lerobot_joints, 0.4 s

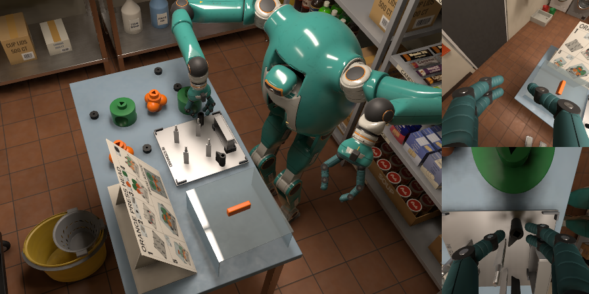R joints 80 58 -70 114 -91 86 83, 401 -151 79, -1 3 -100, -98 20 2, 33, tips 0 -26 145, 12 24 146, -12 25 147. L joints 75 119 -46 112 -86 71 -49, 425 503 379, 64 20 -74, 31 -95 1, 39, tips 0 29 146, 12 -27 147, -12 -27 147. Torso joints 488. Base. Camera 1070 797 1376, -39 -47 -79, -80 60 3
{"right_j1.pos": 80.3, "right_j2.pos": 58.4, "right_j3.pos": -69.9, "right_j4.pos": 113.6, "right_j5.pos": -90.9, "right_j6.pos": 85.7, "right_j7.pos": 83.2, "right_grip.pos": 26, "right_thumb_x.pos": 0.0, "right_thumb_y.pos": -25.7, "right_thumb_z.pos": 145.2, "right_index_x.pos": 11.5, "right_index_y.pos": 23.7, "right_index_z.pos": 146.3, "right_middle_x.pos": -11.5, "right_middle_y.pos": 25.3, "right_middle_z.pos": 146.8, "left_j1.pos": 75.4, "left_j2.pos": 118.7, "left_j3.pos": -45.7, "left_j4.pos": 111.8, "left_j5.pos": -86.4, "left_j6.pos": 71.2, "left_j7.pos": -49.2, "left_grip.pos": 31, "left_thumb_x.pos": 0.0, "left_thumb_y.pos": 29.0, "left_thumb_z.pos": 145.6, "left_index_x.pos": 11.5, "left_index_y.pos": -27.4, "left_index_z.pos": 146.8, "left_middle_x.pos": -11.5, "left_middle_y.pos": -27.4, "left_middle_z.pos": 146.8, "t1.pos": 487.6, "forward.pos": 0.0, "left.pos": 0.0, "turn_left.pos": 0.0}

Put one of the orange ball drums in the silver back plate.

{"right_j1.pos": 81.0, "right_j2.pos": 67.6, "right_j3.pos": -66.4, "right_j4.pos": 120.4, "right_j5.pos": -95.3, "right_j6.pos": 83.5, "right_j7.pos": 82.1, "right_grip.pos": 45, "right_thumb_x.pos": 0.0, "right_thumb_y.pos": -37.0, "right_thumb_z.pos": 145.1, "right_index_x.pos": 11.5, "right_index_y.pos": 36.7, "right_index_z.pos": 146.3, "right_middle_x.pos": -11.5, "right_middle_y.pos": 36.2, "right_middle_z.pos": 146.7, "left_j1.pos": 75.4, "left_j2.pos": 118.6, "left_j3.pos": -45.7, "left_j4.pos": 111.8, "left_j5.pos": -86.4, "left_j6.pos": 71.2, "left_j7.pos": -49.2, "left_grip.pos": 32, "left_thumb_x.pos": 0.0, "left_thumb_y.pos": 29.4, "left_thumb_z.pos": 145.9, "left_index_x.pos": 11.5, "left_index_y.pos": -27.8, "left_index_z.pos": 146.8, "left_middle_x.pos": -11.5, "left_middle_y.pos": -27.8, "left_middle_z.pos": 146.8, "t1.pos": 487.7, "forward.pos": 0.0, "left.pos": 0.0, "turn_left.pos": 0.0}
